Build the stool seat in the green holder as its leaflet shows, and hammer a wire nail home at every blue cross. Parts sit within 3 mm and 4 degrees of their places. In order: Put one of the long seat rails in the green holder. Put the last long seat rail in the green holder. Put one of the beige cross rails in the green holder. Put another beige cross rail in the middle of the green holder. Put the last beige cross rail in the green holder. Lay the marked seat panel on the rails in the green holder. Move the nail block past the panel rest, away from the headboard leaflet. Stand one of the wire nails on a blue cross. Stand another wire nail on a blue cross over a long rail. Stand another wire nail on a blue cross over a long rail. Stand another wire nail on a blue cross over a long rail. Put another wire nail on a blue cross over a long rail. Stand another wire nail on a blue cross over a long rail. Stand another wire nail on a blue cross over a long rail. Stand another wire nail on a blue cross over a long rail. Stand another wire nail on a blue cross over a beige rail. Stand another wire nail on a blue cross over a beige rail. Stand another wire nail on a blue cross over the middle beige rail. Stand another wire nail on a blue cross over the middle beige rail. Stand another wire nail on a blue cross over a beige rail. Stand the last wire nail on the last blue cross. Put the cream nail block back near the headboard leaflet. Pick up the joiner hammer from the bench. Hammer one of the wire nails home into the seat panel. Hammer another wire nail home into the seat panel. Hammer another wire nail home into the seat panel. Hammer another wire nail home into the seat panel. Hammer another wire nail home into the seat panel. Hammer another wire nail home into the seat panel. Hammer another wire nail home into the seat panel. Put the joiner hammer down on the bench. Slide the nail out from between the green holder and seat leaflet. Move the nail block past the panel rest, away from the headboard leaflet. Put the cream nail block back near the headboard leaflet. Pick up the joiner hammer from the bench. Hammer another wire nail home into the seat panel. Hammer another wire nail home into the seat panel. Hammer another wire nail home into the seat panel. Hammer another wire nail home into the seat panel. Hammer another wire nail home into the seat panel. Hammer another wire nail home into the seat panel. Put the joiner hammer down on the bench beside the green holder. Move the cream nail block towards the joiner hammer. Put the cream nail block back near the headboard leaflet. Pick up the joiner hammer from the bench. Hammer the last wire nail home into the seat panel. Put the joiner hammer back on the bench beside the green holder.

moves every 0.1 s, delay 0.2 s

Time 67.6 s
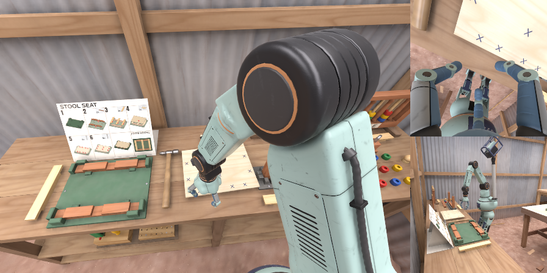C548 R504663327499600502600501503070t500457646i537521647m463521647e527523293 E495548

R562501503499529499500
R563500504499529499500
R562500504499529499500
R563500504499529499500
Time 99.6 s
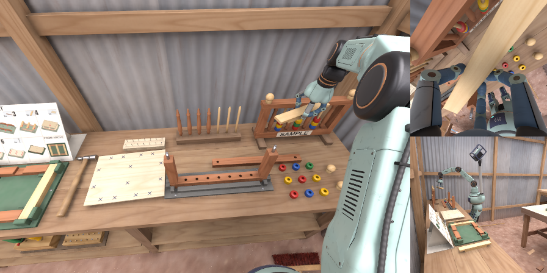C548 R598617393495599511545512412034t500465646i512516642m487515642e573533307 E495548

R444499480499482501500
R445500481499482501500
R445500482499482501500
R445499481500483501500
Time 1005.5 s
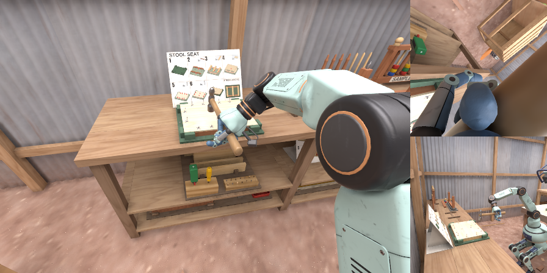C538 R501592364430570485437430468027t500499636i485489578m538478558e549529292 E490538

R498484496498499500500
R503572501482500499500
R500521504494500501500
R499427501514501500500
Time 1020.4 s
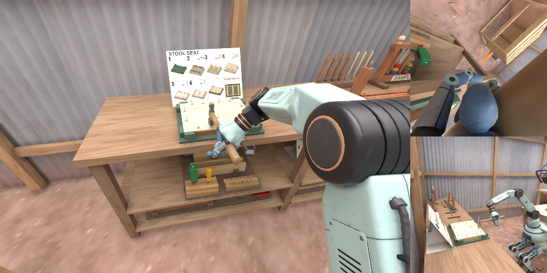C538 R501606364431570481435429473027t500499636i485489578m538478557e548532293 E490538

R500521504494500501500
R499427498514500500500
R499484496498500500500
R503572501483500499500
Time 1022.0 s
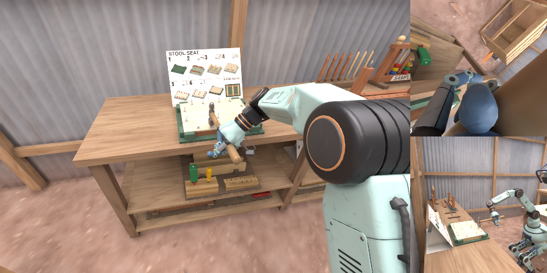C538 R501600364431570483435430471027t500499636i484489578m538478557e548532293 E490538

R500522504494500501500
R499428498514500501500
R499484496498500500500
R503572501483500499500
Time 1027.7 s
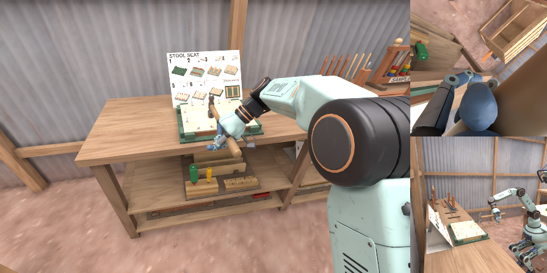C537 R501603364432570479434429475027t500499636i485489578m538478558e548530293 E490538

R498483496498500501500
R503573501482500500500
R501522505494500500500
R499428498513500500500
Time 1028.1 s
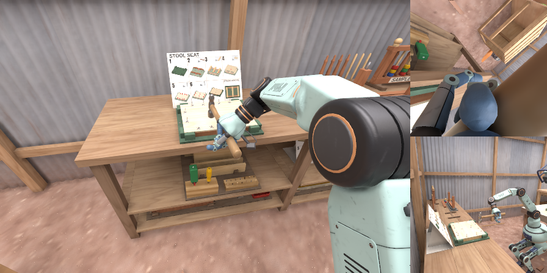C537 R501603364431570480435428475027t500499636i485489578m538478558e548529292 E490538

R498483495497500500500m441528463
R502572501482500499500
R500522504494500500500
R499429497514500500500i530524443
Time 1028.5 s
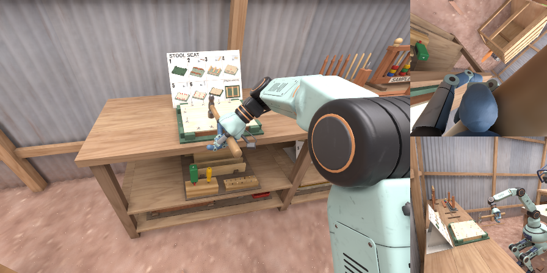C537 R501603364432570479434429476027t500499636i485489578m538478557e548530293 E490538

R498484496498499501500
R503572501482500500500
R501521504494500500500
R499427497513500500500
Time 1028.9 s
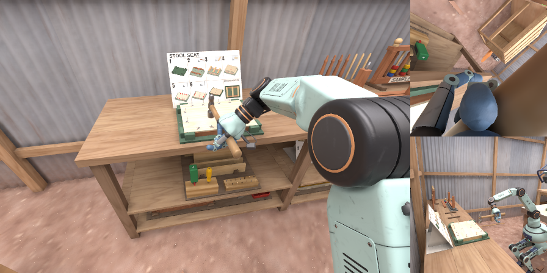C537 R501604364432570479435428475027t500499636i485489578m538478558e548530293 E490538

R498484496497500500500
R502574501482500499500
R500522504494500501500
R499428497514500500500
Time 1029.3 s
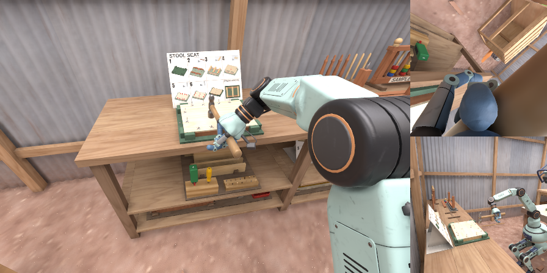C537 R501604364432570479434429476027t500499636i485490578m538478558e548530293 E490538

R498484496498500500500
R503572501482500499500
R501521504494500501500
R499428498514500500500
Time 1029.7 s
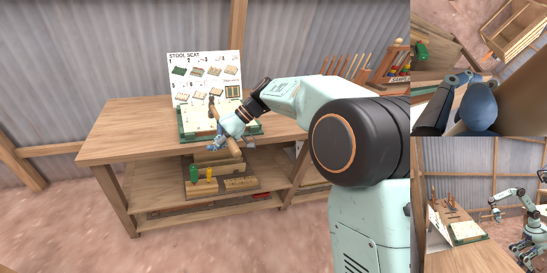C537 R501604364432570479434429476027t500499636i485490578m538478558e548529293 E490538

R498484496498500500500
R502573501482500499500
R500521504494500501500
R499427497514500500500
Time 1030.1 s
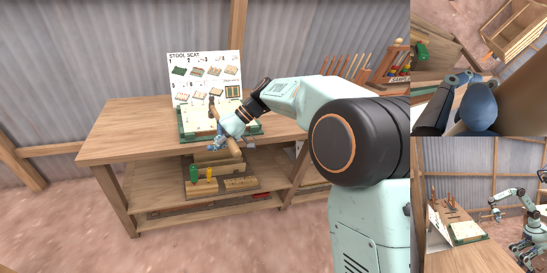C537 R501597365432571483434430472027t500499636i485490578m538478558e548530293 E490538

R499483495498500500500
R503574501482500499500
R500523505494500501500
R498427498513500500500
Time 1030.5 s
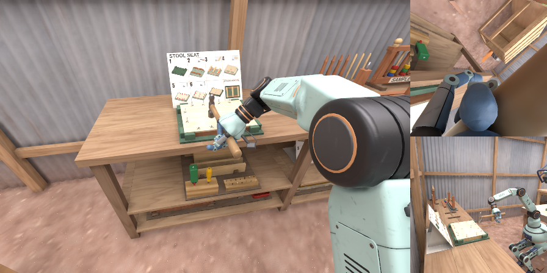C537 R501603364432570480434429476027t500499636i485490578m538478558e548529292 E490538

R498483495498499500500
R503572501483500500500
R501522504494500501500
R499428498513500500500
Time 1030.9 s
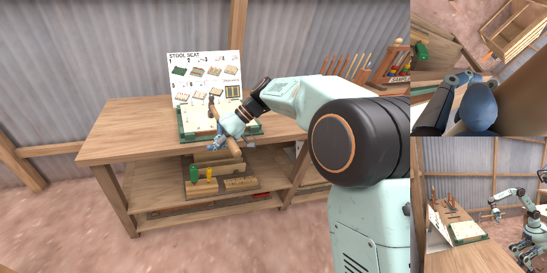C537 R501603364432570479434429475027t500499636i485490578m538478558e548529293 E490538

R498484496498500500500
R503575501482500499500
R501536505491500500500m442529462
R499445500510500500500
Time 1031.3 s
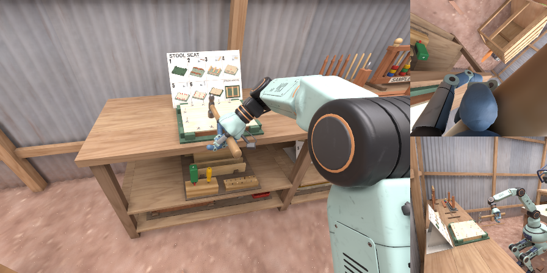C537 R501604364431570479434428476027t500499636i485490578m538478558e548530293 E490538

hold
R500497501498500500500
R501523503494500500500
R501520501495500500500
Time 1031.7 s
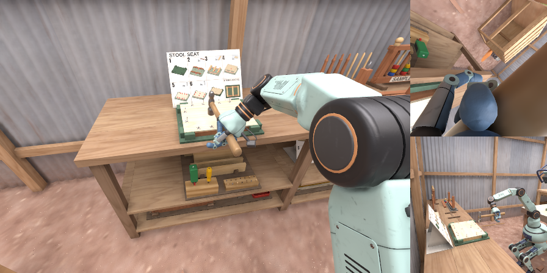C538 R501596365431571483435430472027t500499636i485490578m538478558e548529291 E490538

R501513500498500500500
R501508500500500500500
R501505500501500499500
R501504500
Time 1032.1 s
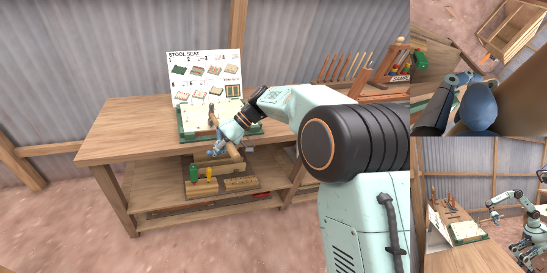C538 R501604365431569477435427478027t500499636i485490578m538478558e548534296 E490538

R500503500
R500501500501500500500
hold
Rm442528462
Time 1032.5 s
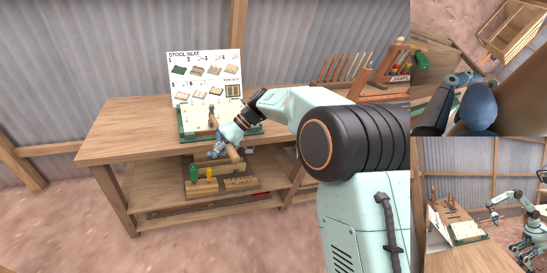C538 R501606365431569477435427478027t500499636i485490578m538478558e548535297 E490538

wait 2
R499458498510500500500
R499434496515499501500
R501505496501500500500
R503587501484501499500
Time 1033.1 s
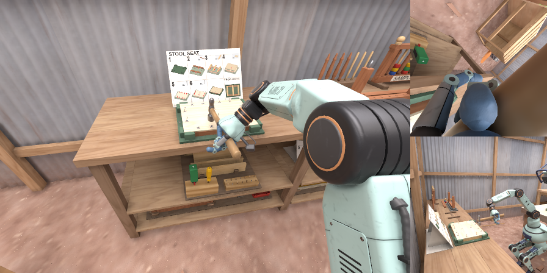C538 R501595364431570482436429472027t500499636i485490578m538478558e548532293 E490538

R500524504496500500500
R499428498515500500500
R498484496498499500500
R503573500482500499500
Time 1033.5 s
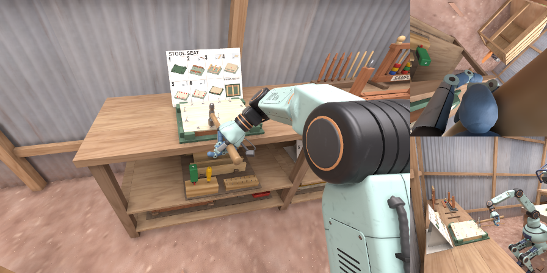C538 R501600364431570483435429472027t500499636i485489578m538478557e548532294 E490538

R500521504494500500500
R499428498514500500500
R498484496498500500500
R502573501482500500500
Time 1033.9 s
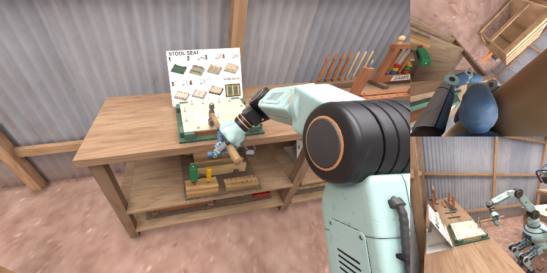C538 R501600364431570483435429471027t500499636i485489578m538478557e548532294 E490538

R500521504494500501500
R499428498514500500500
R498483496498500500500m441528463
R503573501482500499500
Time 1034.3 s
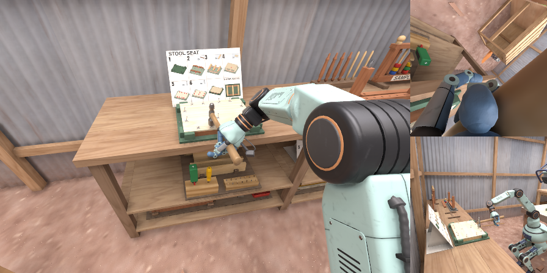C538 R501600364431570483435429471027t500499636i485489578m538478557e548532294 E490538

R501522504494500500500
R499428497514500500500
R498484496498499500500
R502573501482500500500
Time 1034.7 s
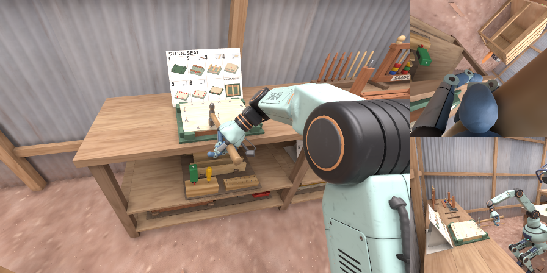C538 R501601364431570483435429472027t500499636i485489578m538478557e548532294 E490538

R500521504494500501500
R499427498514500500500
R498483497498500500500
R503573501482500499500
